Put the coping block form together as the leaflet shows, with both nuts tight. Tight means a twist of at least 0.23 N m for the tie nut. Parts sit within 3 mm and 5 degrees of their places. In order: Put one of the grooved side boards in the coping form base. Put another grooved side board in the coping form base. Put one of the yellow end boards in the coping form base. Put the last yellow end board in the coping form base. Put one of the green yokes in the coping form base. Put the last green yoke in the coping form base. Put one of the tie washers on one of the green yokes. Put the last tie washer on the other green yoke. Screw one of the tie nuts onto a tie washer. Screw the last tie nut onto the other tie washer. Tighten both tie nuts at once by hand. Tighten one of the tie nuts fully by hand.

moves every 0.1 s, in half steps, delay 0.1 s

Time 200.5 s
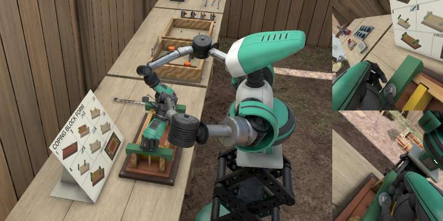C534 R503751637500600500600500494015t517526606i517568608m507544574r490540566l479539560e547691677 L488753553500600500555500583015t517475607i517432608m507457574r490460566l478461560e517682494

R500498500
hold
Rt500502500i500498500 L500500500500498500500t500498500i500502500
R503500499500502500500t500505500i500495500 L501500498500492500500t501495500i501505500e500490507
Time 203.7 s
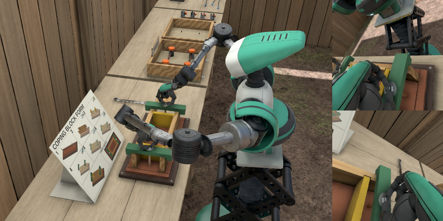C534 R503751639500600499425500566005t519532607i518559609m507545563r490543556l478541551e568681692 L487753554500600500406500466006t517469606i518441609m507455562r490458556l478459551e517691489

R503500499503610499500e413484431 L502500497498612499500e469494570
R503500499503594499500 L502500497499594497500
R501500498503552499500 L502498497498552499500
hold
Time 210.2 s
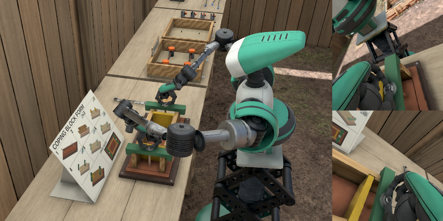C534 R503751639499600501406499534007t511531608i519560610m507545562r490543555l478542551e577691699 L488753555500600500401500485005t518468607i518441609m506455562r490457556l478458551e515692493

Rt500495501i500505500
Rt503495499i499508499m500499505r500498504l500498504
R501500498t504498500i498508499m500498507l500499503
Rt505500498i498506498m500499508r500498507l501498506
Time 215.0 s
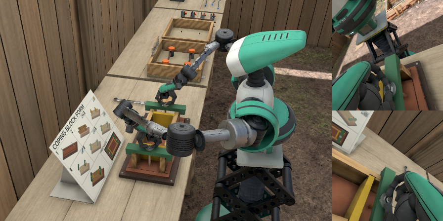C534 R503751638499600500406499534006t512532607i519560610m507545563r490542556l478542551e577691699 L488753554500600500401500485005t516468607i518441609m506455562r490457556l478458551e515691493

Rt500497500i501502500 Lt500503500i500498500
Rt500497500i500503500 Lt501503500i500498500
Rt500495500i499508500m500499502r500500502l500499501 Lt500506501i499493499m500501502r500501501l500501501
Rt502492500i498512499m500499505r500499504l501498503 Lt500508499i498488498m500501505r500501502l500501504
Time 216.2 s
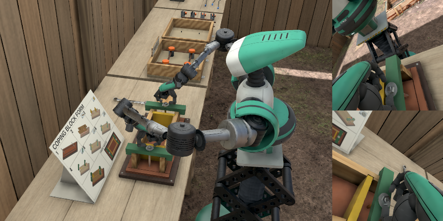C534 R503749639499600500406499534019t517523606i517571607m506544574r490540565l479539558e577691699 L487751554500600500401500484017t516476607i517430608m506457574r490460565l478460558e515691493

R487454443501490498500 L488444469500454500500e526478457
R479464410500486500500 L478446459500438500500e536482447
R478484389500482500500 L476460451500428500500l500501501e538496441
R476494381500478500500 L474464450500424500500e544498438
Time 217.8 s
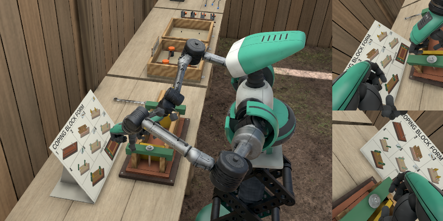C534 R485742556500600501401500485019t517523606i517570607m506544574r490540566l478539559e533682642 L467720516500600500564500423017t516476607i517431607m506457574r490460566l478461560e550692457

Re498502496 L480478467500442500500
R499500502 L487486476498458499500
L490490485498472499500
R499498502500498500500 L495494492500486500500
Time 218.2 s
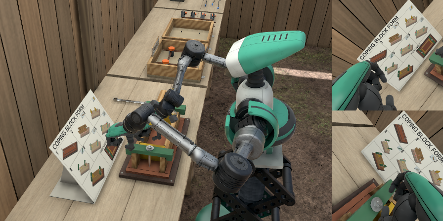C534 R485742554500600500401500485019t517523606i517570607m506544574r490540566l478539559e533683640 L463715509500600500589500454017t516476607i517431607m506457574r490460566l478461560e553692456

hold
hold
L502500501497500501500
hold
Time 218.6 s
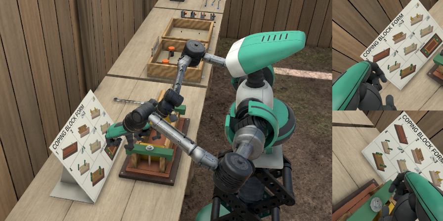C534 R485742554500600501401500484019t517523606i517570607m506544574r490540566l478539559e533683641 L463715509500600500590500456017t516476607i517431607m506457574r490460566l478461560e553692456

L500498500500500500500
hold
R501500498500496500500t500502500i500498500
R504504498500472500500
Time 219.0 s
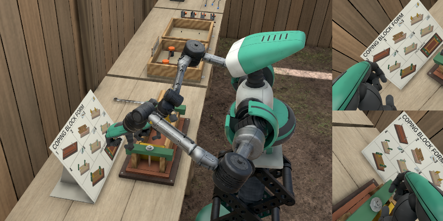C534 R485742554500600501402500483019t517523606i517570607m506544574r490540566l478539559e533683641 L463715509500600500590500456017t516476607i517431607m506457574r490460566l478461560e553692456

R504508498500446500500t501509497i502491497m500500498r500500498l501500499e503516542
R504512498498430499500t500503500i500497500m501500500r500500501l501500500e502524543
R504514498498424499500t501506498i501494498m500500499r500500499l500500499e501534540
R504522498498422499500t500497502i499502502m500500501r500500501l500500501e498548531
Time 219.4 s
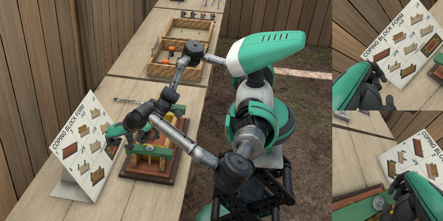C534 R485744554500600501416501445010t517529605i518565606m506544573r490540565l479539559e533686647 L463715509500600500590500456017t516476607i517431607m506457574r490460566l478461560e553692456

R502524497497424501500t500500499i500498500e496550519
R501528498499438502500t500497501i500503501
R498522499499456502500i500502501
R500514500500476500500
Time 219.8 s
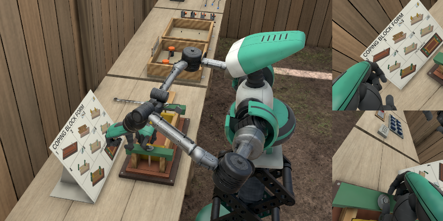C534 R486750553500600500453500412011t517528605i518565607m506544574r490540566l479539560e532696651 L463715509500600500590500456017t516476607i517431607m506457574r490460566l478461560e553693456

hold
R502500501500498500500
hold
hold
R498502499500502500500t500502501i500497500
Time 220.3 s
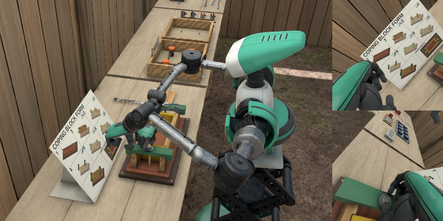C534 R486751553500600500459500409013t517527606i518567608m506544574r490540566l479539560e532699651 L463715509500600500590500456017t516476607i517431607m506457574r490460566l478461560e553692456

R497506498500504500500t500505501i500495500
R498504499500506500500i500495500
Rt500501500i501495500
R500500500500504500500t500501498i500497498
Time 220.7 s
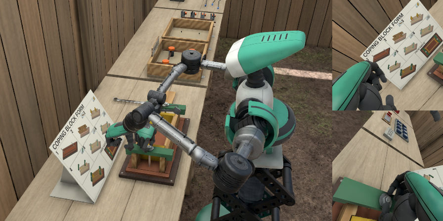C534 R485752553500600500456500410008t517530607i518562608m506544574r490540566l479539560e532699651 L463715509500600500590500456017t516476607i517431607m506457574r490460566l478461560e553692456

R500500500500508500500t501508495i502492495m500500498r500500498l500500498 L500500500
R500500500500520500500t502517491i503485490m500500497r500500497
R500498500500534500500t503523487i504481487m500500497l501500497
R502500501500558500500m500500497r500500497e499498495
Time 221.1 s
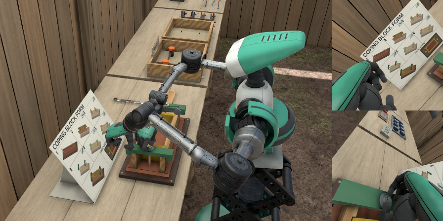C534 R485752553500600500447500415006t518531606i519560607m506544572r490540564l479539558e532696651 L463715509500600500590500456017t516476607i517431607m506457574r490460566l478461560e553693456

R503500499500580500500t503524486i504478486m500500497r500500497l501501498e495512485
R501500498500584500500m500500497l500500498
R500500500502574501500m500500497r500500497l500500498
R498500499502562501500i505478484m500500497l500500498
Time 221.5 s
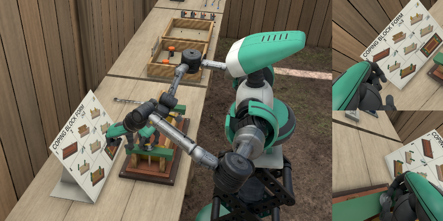C534 R485752554500600500414500449005t518532607i518560608m506544569r491540561l479540555e532697648 L463715509500600500590500456017t516476607i517431607m506457574r490460566l478461560e553693456

R498502499500556500500t502524484m500500497r500501497l500501498
R498502499500548500500
R498502499501542498500m500500497l500501498
R498502499501534498500i505478483m500501498r499501498
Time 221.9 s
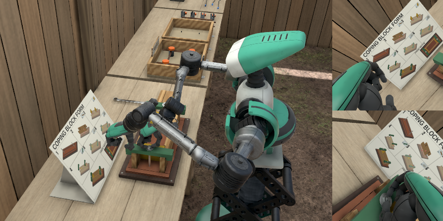C534 R486751554499600499401499489005t518532607i518559608m506544565r491541558l479540553e530696641 L463715509500600500590500456017t516476607i517431607m506457574r490460566l478461560e553693456

R498502499502528501500
R498502499502524501500e497514477
R498500499501520498500r500502499l500501499
R498500499501512498500
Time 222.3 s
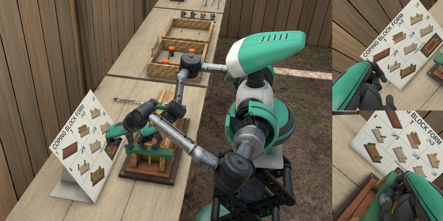C534 R486751554499600500401499511005t517532607i518560608m506545563r490541556l478541552e530697635 L463715509500600500590500456017t516476607i517431607m506457574r490460566l478461560e553693456

hold
R498500499500502500500
hold
hold
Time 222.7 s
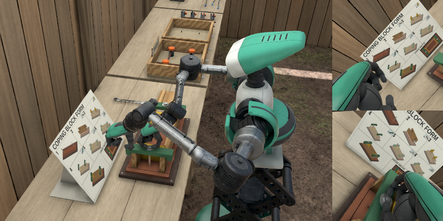C534 R486751554499600500401500516005t517532607i518560608m506545563r490543556l478542551e530698634 L463715509500600500590500456017t516476607i517431607m506457574r490460566l478461560e553693456

R498498499500494500500t503521487i504480486
R501496498501482498500t501509495i502491495
R499496497501446498500t500499500i500501500
R499496497500408500500
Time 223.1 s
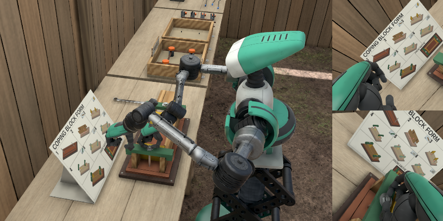C534 R486751554500600500401500511005t518532607i519560608m506545563r490543556l478542551e530698635 L463715509500600500590500456017t516476607i517431607m506457574r490460566l478461560e553693456

R499496497500392500500t500498500i499502500
R500498500500392500500t500497500i500502500e512514558
R500500500497398501500t499495501i499505499m500500501e510510541
R498500499497404501500t499495500i499506499m500499505r500499502l500499501
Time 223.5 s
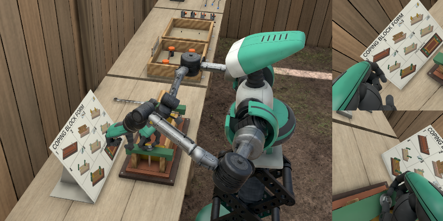C534 R486751554500600501418501442008t518530607i518562609m506545563r490543556l478542551e531701649 L463715509500600500590500456017t516476607i517431607m506457574r490460566l478461560e553693456

R498498499497406501500t500499499i499504499m500498507r500498506l501498505
R498500499498406499500m500499507r500498505l500498504
R497500498500404500500m500500506r500497505l501498506
R499500497500398500500r500499505e488518427
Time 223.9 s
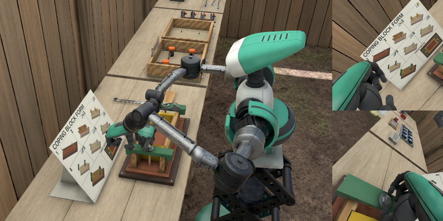C534 R486751553500600501484501401013t517527607i517567607m506543570r490541561l478540555e531709646 L463715509500600500590500456017t516476607i517431607m506457574r490460566l478461560e553692456

R502500497499402502500m500500503l501500504e488494418
R502498497497438501500r500501503l500500502
Ri500499500m500500501
hold
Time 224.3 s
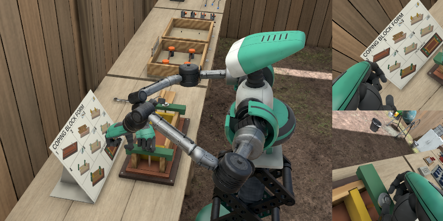C534 R486751553500600500537500407013t518527607i517567607m506543574r490540565l479539559e530709635 L463715509500600500590500456017t516476607i517431607m506457574r490460566l478461560e553692456

hold
hold
hold
hold
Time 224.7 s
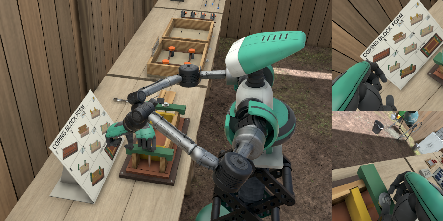C534 R486751553500600500538499408012t518528607i517566607m506543574r490540566l478539559e530709634 L463715509500600500590500456017t516476607i517431607m506457574r490460566l478461560e553692456

R497500501
hold
hold
R503500499502496501500
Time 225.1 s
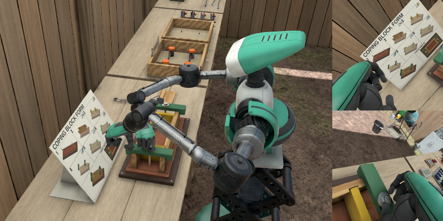C534 R485751553500600500538500408012t518528607i517566607m506543574r490540566l478539559e530709634 L463715509500600500590500456017t516476607i517431607m506457574r490460566l478461560e553692456

R504502498502480501500t500505500i501495500e499486478
R505504496500466500500
R504502498500474500500
R501502498500492500500t500499500i500495501
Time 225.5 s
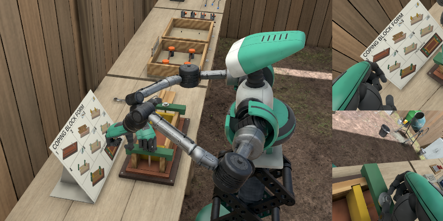C534 R486752553500600500553500415007t518531607i518562607m506543574r490540566l478539559e530707628 L463715509500600500590500456017t516476607i517431607m506457574r490460566l478461560e553693456

R501500498500504500500t500498499i500496500
R503500499500510500500i500495500e499494513
R500500500500520500500t500504498i501496498
R499500502500534500500t501515494i502489493m500500498r500500498l501500498
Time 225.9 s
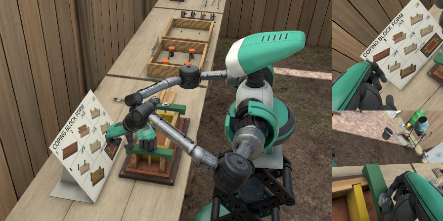C534 R486752552500600500551500414008t518529606i518559608m506543574r490540566l478539559e529707630 L463715509500600500590500456017t516476607i517431607m506457574r490460566l478461560e553693456

R498500503500560500500t502523489i504482487m500500497r500500497
R499500502500580500500t503524486i505479484m500500497l501501497
R502500501498580499500t503525485i505477483m500500497r500500497
R502500501498570499500m500500497r500500497l501500498
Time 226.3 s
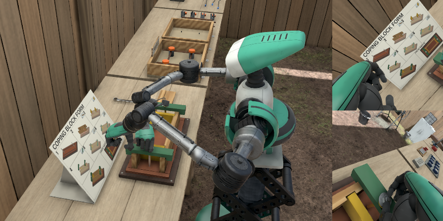C534 R485752553500600501504501400005t518532607i518559608m506543571r490540563l479539557e531704645 L463715509500600500590500456017t516476607i517431607m506457574r490460566l478461560e553692456

R503500499500560500500m500500497l500500498
R503500499500552500500i505476482m500500497r500500497l500500498
R504500498500546500500
R502500497500540500500m500500497r500501497l500501498e503462499
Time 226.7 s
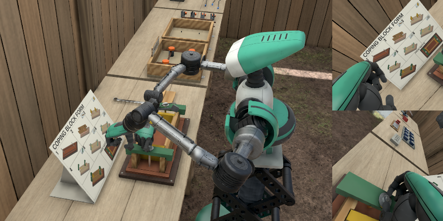C534 R485752553500600500466500406004t518532607i519559609m506543568r491540560l479540555e532699650 L463715509500600500590500456017t516476607i517431607m506457574r490460566l478461560e553692456

R502502497502532501500
R502502497503526499500m500500497l500501498
R502502497501522498500m500501498r499501498
R502502497500518500500
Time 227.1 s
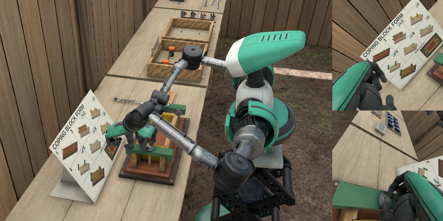C534 R485752554500600500442500419004t518532607i518559609m506543564r491541557l479541552e533692650 L463715509500600500590500456017t516476607i517431607m506457574r490460566l478461560e553692456

hold
Rm500501499r500502499l500501499
hold
hold
R502502497503530499500
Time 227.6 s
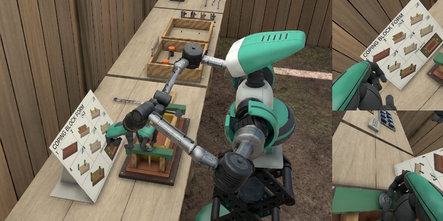C534 R485752554500600499437499422005t518532607i518559609m506545563r490543556l478542551e533691650 L463715509500600500590500456017t516476607i517431607m506457574r490460566l478461560e553692456

R501502498503560499500e500462472
R503502499503578499500
R501502498503586499500
R501502498503590499500
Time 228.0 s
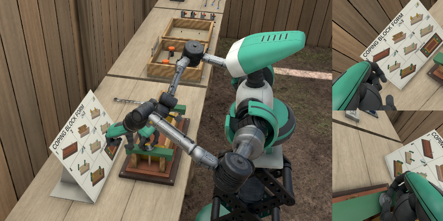C534 R485751554500600500414500450005t517532607i518559609m506545563r490543556l478542551e533686646 L463715509500600500590500456017t516476607i517431607m506457574r490460566l478461560e553693456

R500502500502586501500e490508431
R498502499502564501500e489528452
R498502499502540501500e490538473
R498502499501522498500t506524484i506475480
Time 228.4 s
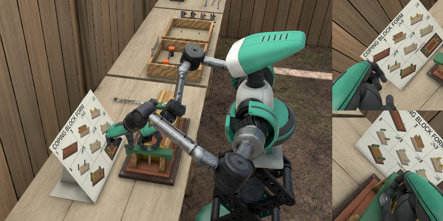C534 R486751554499600499400499507005t515532607i518560610m506545563r490543556l478542551e531689634 L463715509500600500590500456017t516476607i517431607m506457574r490460566l478461560e553692456

R498502499501514498500e496522488
hold
hold
hold
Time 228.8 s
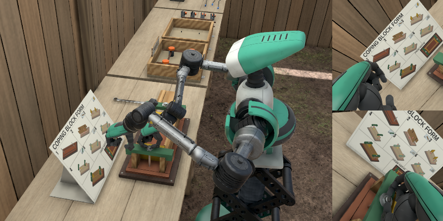C534 R486751554500600499401500515006t515532607i518560610m506545563r490543556l478542551e530691633 L463715509500600500590500456017t516476607i517431607m506457574r490460566l478461560e553693456

R497502501503510499500
R498502499503518499500e498514480
R498502499500526500500e496530479
R497502501500530500500e496538476
